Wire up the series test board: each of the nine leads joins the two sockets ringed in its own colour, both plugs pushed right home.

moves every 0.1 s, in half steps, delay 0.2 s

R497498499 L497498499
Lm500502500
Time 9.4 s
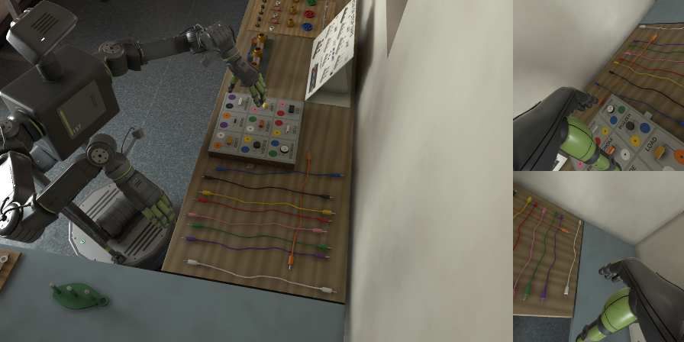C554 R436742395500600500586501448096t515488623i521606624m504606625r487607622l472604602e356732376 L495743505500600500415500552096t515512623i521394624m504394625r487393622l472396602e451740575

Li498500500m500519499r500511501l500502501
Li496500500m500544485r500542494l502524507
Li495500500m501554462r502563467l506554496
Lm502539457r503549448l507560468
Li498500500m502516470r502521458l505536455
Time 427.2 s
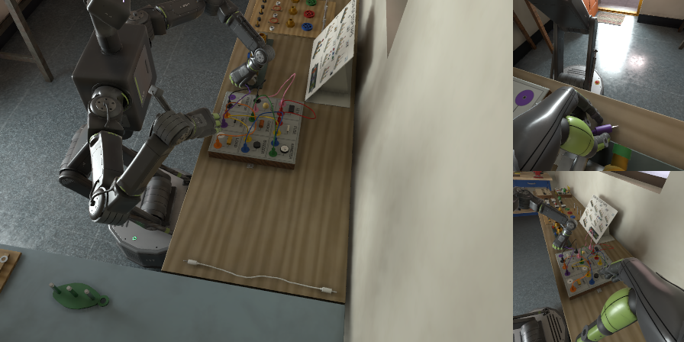C554 R460717446471586541581500559096t515488623i521606624m504606625r487607622l472604602e410730388 L487806598494585553585477547008t515469624i516437626m507456574r490460566l479461559e462728622

Lt499495500i501505500
Lt498498499i500502499
Lt499494498i501506498
Lt499489496i501509496m500500497r500500497l500500497
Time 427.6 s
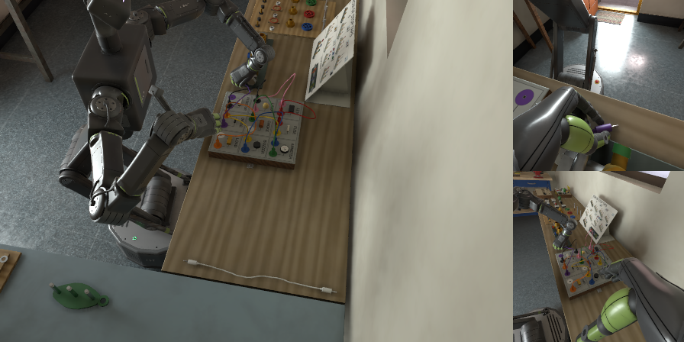C554 R460717446471586541581500559096t515488623i521606624m504606625r487607622l472604602e410730388 L488806598495585553585476547003t517467625i516441626m507456574r490460566l479461559e462728622

Lt500487496i502511496l501500497
L498506504m500500497r500500497
Lm500500497r500500497l501499498
Lt499488496m500500497l501500498
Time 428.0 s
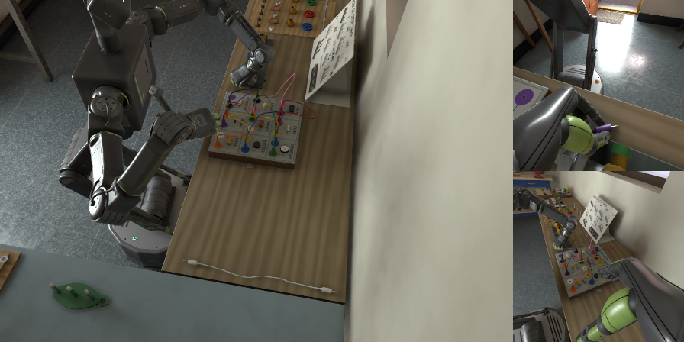C554 R460717446471586541581500559096t515488623i521606624m504606625r487607622l472604602e410730388 L488806598495585553585476546002t517467625i516443625m507456572r490460563l479461557e462728622

Lm500500497r500500497l500500498
Lm500500497r500500497l500500498
hold
L495504503m500500497r500499498l500499498
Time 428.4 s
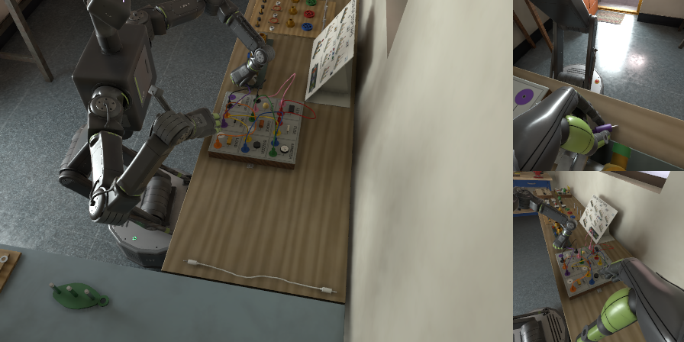C554 R460717446471586541581500559096t515488623i521606624m504606625r487607622l472604602e410730388 L488806598495585553585476547002t517466624i516443625m507456568r490460560l479461555e462728622

L495500503
L495496503
L494488502m500499498r500499499l500499499
L493480500t500490497i501507498
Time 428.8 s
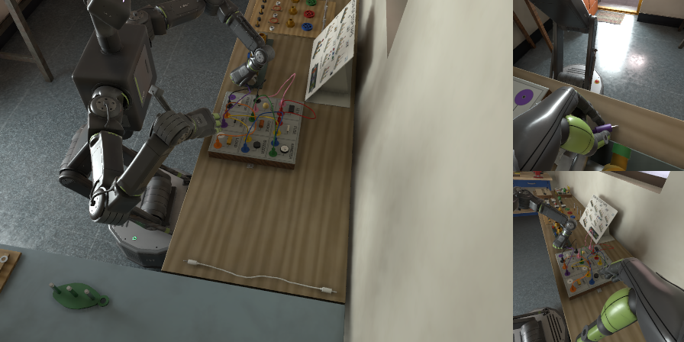C554 R460717446471586541581500559096t515488623i521606624m504606625r487607622l472604602e410730388 L487806598495585553585476546002t517466624i516443625m507456565r490459558l479460552e462728622

L492474498t501493498i501504499r499499499
L492478498t501494499i500504499m500501502r499499501l500500501
Lm500501503
Lr500500502l501501502
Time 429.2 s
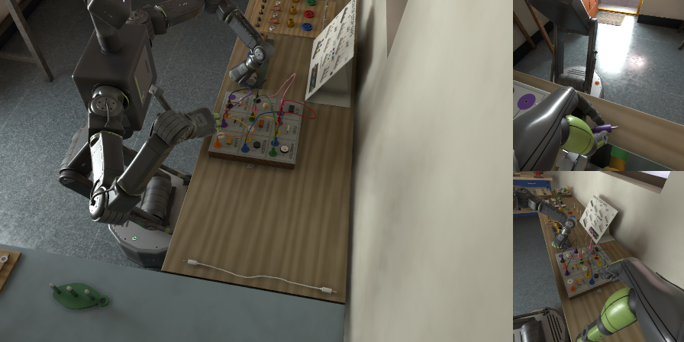C554 R460717446471586541581500559096t515488623i521606624m504606625r487607622l472604602e410730388 L486802598494585553585477547002t515466624i516442625m507455563r490458557l478459551e461727624

Lm500500502
Li501506498
L498486501497498499500t501492498i501507498
L497468499493496497500m500500499r500500499l500500499
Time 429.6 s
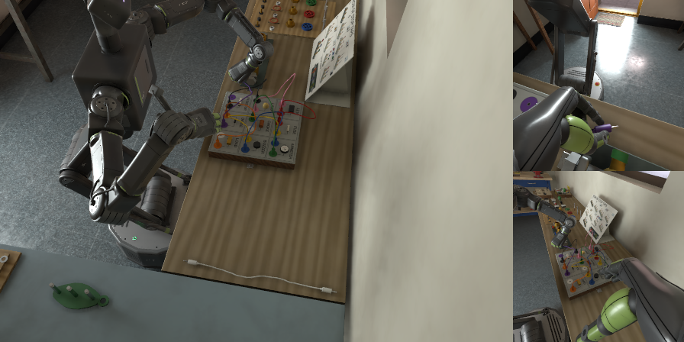C554 R460717446471586541581500559096t515488623i521606624m504606625r487607622l472604602e410730388 L486801598494585553585477547002t516466625i516442626m507456566r490458559l479460553e461726624

L496448500484492494500i501508498r500499499l500499499e477472527
L494436502476488492500m500500498r500499498
L491432501469486489500l500499499
L491430501468486487500t502492497
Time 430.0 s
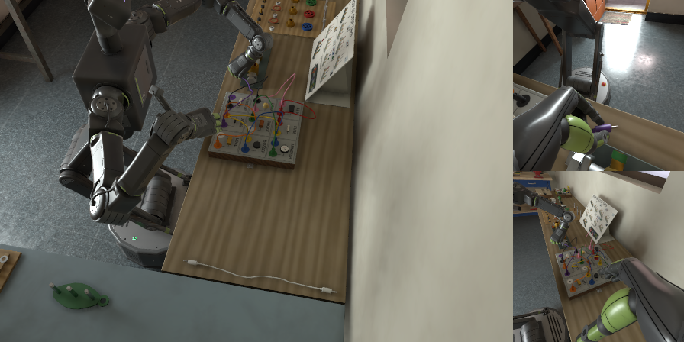C554 R460717446471586541581500559096t515488623i521606624m504606625r487607622l472604602e410730388 L486793597495589545582478552001t516465625i516442626m507456566r490458558l478459553e458723628

L493430500470486486500
L492432498470486486500
L491432494470488486500t501492498
L490432488470488483500
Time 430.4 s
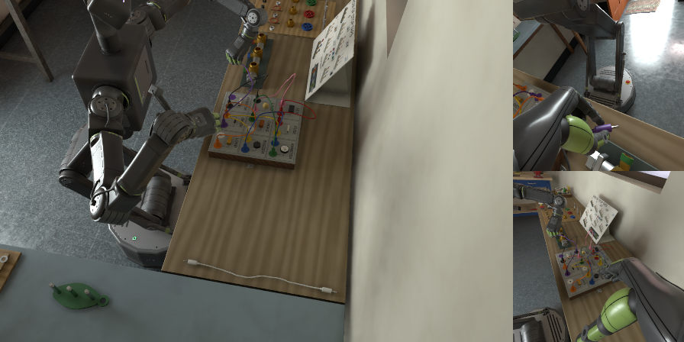C554 R460716446471587541581500559096t515488623i521606624m504606625r487607622l472604602e410731388 L484778596502597522574484565001t517465624i516442626m507456564r490457557l478458552e446719638

L489436479472488482500e455494526
L486442471472488482500e457496522
L485454457471488480500e458500519
L486466447471488480500
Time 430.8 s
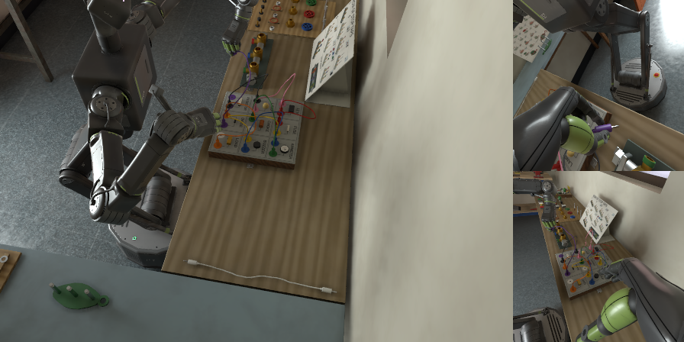C554 R460716446470586541581500559096t515488623i521606624m504606625r487607622l472604602e410730388 L483764591514599501566490575001t517466624i516442626m507456564r490457557l478458552e435719645

L486478440473488479500
L485492436473490477500t501490497i502510496m500499499
L485506436474490474500t501488497i502512496r500499499l500500499
L485518436474490474500t501486496i502513495
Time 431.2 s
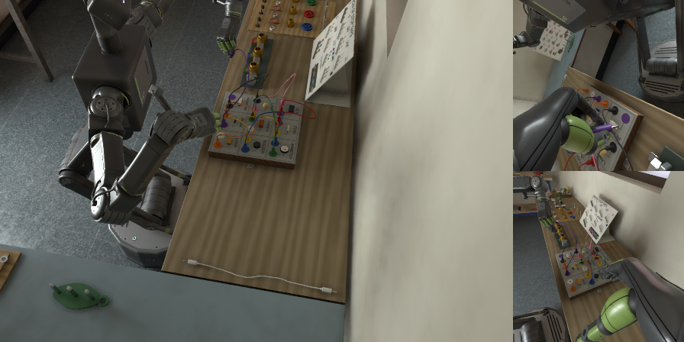C554 R460716446471586541581500559096t515488623i521606624m504606625r487607622l472604602e411731388 L481758579530594483558496582001t517465624i516442626m507456564r490457557l478458552e426720649

L490534447474490474500t501485495i502514495
L495552463476490473500t502484494i503516494m500500499
L497560481480492475500
L497558492483494477500
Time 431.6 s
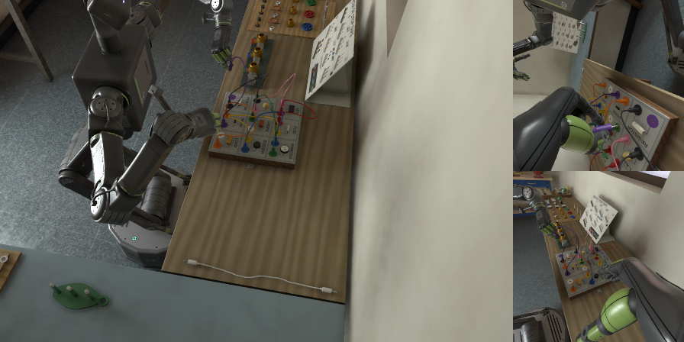C554 R460716446471586541581500559096t515488623i521606624m504606625r487607622l472604602e411731388 L480763565550581470551501586001t517465624i516443626m507455564r490457556l478458551e420724651

L499558498489496483500t501484494
L498560501t501488496i502513495
L500558500499498498500t500493498i500508497
L500554500
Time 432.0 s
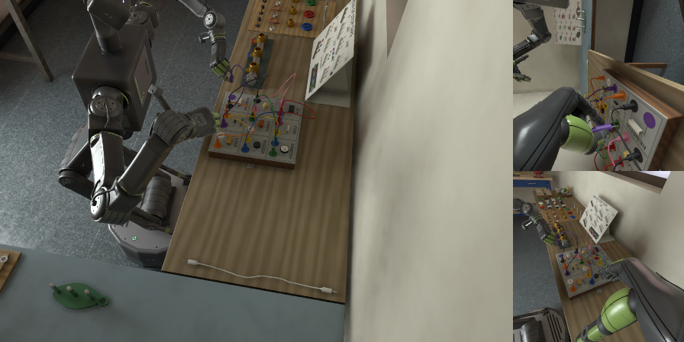C554 R460716446471587541581500559096t515488623i521606624m504606625r487607622l472604602e411731388 L480775563562570464547503588001t517465624i517443626m507455563r490457556l478458551e413728653

L497544499m499500501
L497532499r500501500l501500501
L498518501i501507498
hold
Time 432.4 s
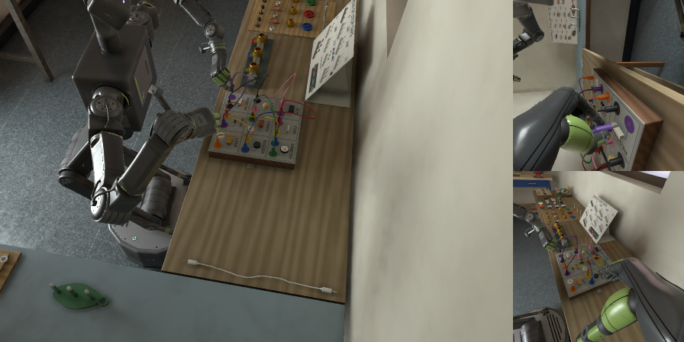C554 R460717446471587541581500559096t515488623i521606624m504606625r487607622l472604602e411731388 L480786563562570465547503588002t517465625i516443625m506455563r490457556l478458551e415730652

hold
hold
hold
L500498500
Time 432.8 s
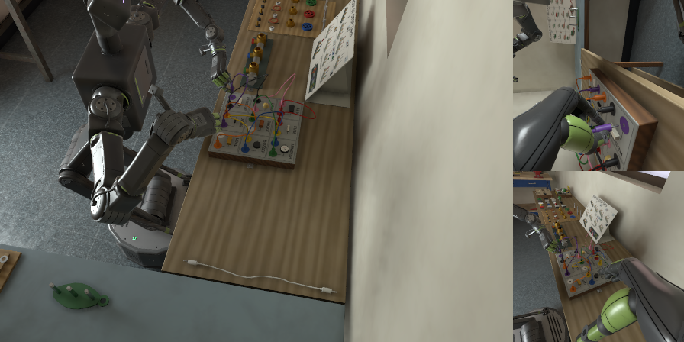C554 R460716446471587541581500559096t515488623i521606624m504606625r487607622l472604602e411731388 L480788563562570465546503588002t517465624i516442626m506455564r490458557l478458552e415730652

L501498497
hold
hold
L498498501
L498502504501500497500t500493498r500500501
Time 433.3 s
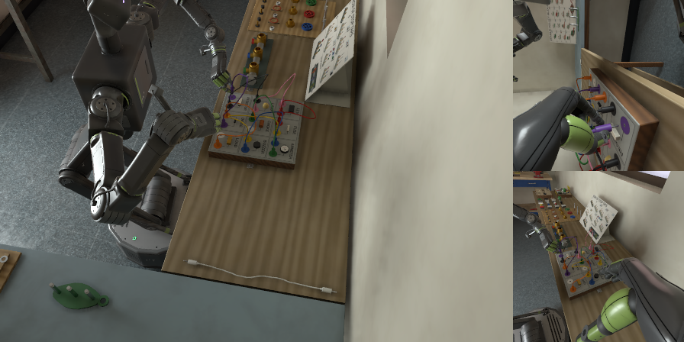C554 R460716446471587541581500559096t515488623i521606624m504606625r487607622l472604602e411731388 L480788563562570465546503588002t517465624i516442626m506455564r490458557l478458552e416730652

L498508504498500494500t500494498m500501501
L497510502i501507498l500501501
L498508501m500500501
L498506501i501506498m500500501r500500501
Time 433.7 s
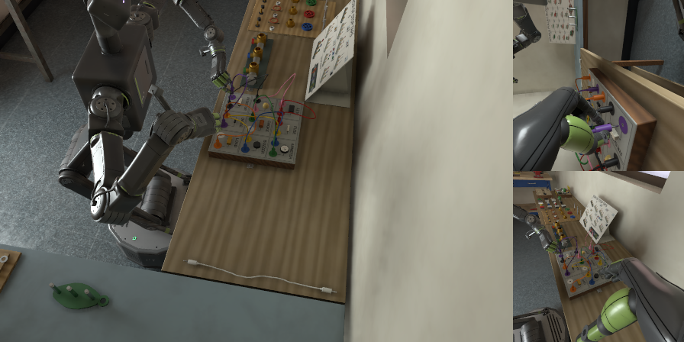C554 R460716446471587541581500559096t515488623i521606624m504606625r487607622l472604602e411731388 L480789563564568464547502588002t517466624i516442626m506456564r490458557l478458552e415730652

L498506501
L498504501m500500501
L500502500l501500501
L500502500
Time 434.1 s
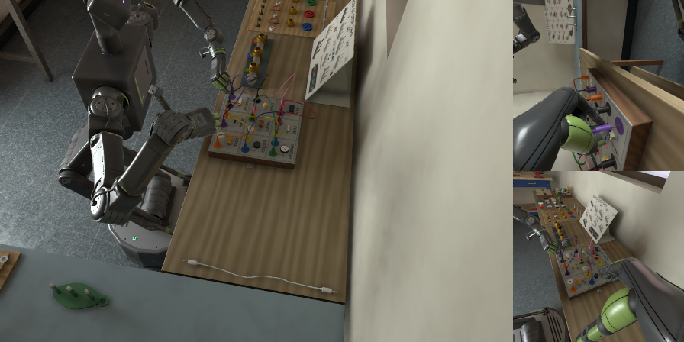C554 R460716446471587541581500559096t515488623i521606624m504606625r487607622l472604602e411731388 L480791563564568464547502588002t517466624i516442626m506456565r490458558l478459553e415731652

L499502498
L500502500
L499500503
L498500504
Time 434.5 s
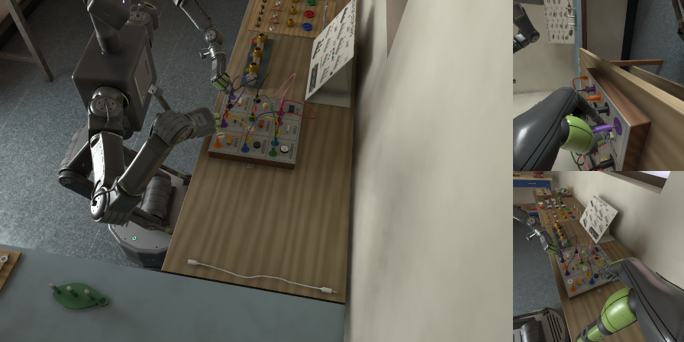C554 R460716446471587541581500559096t515488623i521606624m504606625r487607622l472604602e411731388 L480792563564568464547502588002t517466624i516442626m506456566r490458559l479459553e416731652

hold
L497500499
hold
L499502498
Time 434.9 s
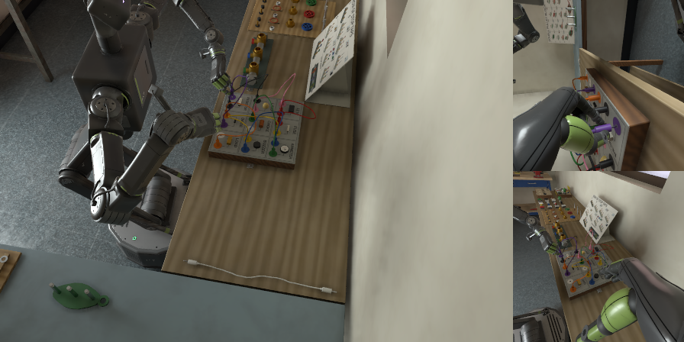C554 R460716446471587541581500559096t515488623i521606624m504606625r487607622l472604602e411731388 L480792563564568464547502588002t516466624i516442626m506456566r490458559l479459553e416731652

hold
L501500502t502494499m500500501
Lt502493498i501508497
Lt502491498i501509497m500500499l500500499
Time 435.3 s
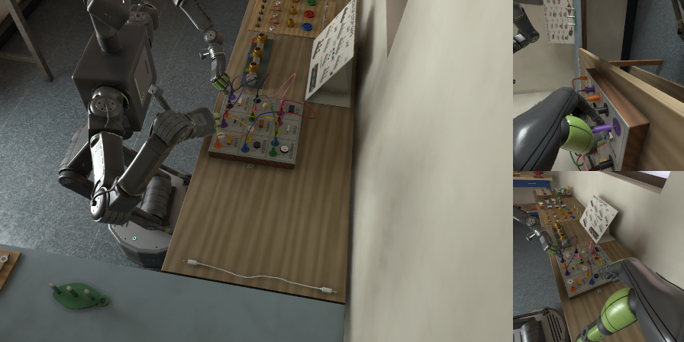C554 R460716446471587541581500559096t515488623i521606624m504606625r487607622l472604602e411731388 L480792563564568464547502588002t516465624i516442626m506456566r490458559l479459553e416731652

L500500500t502490497i502510497m500500498r499500498l500499498
Lt502488497i502511497m500500497
Lt502487496i502513496r500499498
L500502500503500498500i502513495m500499499
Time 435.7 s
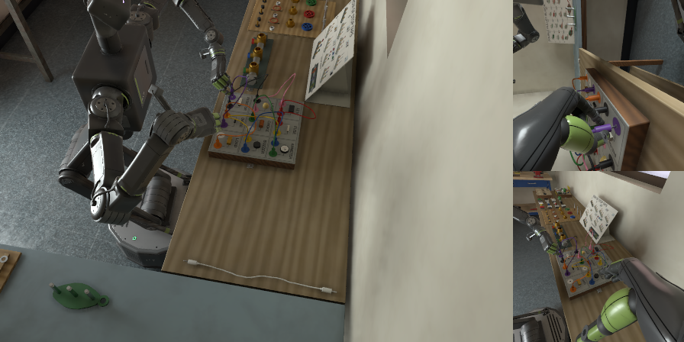C554 R460716446471587541581500559096t515488623i521606624m504606625r487607622l472604602e411731388 L480792563564568464546502589001t516465624i516443626m506456565r490458557l478459552e416731652

L500504500507500496500
L498504501
L498506501
hold
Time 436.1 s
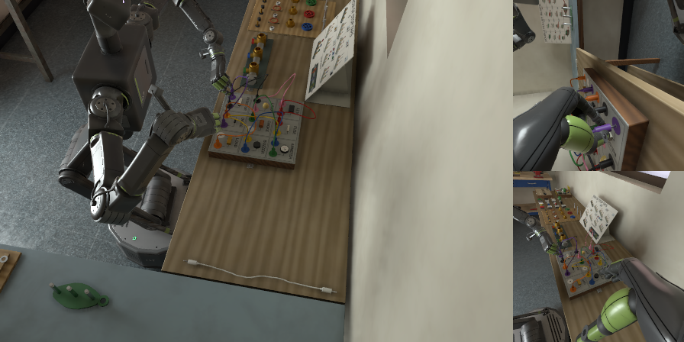C554 R460716446471587541581500559096t515488623i521606624m504606625r487607622l472604602e411731388 L480792563566568466547499588001t516465625i516443625m506455563r490457556l478458551e416731652

L501504502
hold
hold
hold
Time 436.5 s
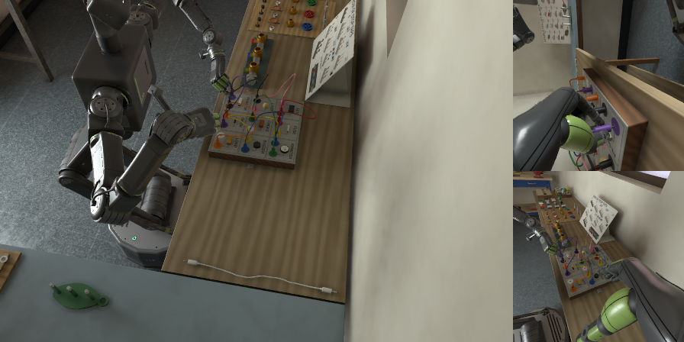C554 R460716446471587541581500559096t515488623i521606624m504606625r487607622l472604602e411731388 L480792563566568466547499588001t516465624i516443625m506455563r490457556l478458551e416731652

L501504502t503486495i502514495m500500499l500500499
L501506502
hold
L501506502t504486495
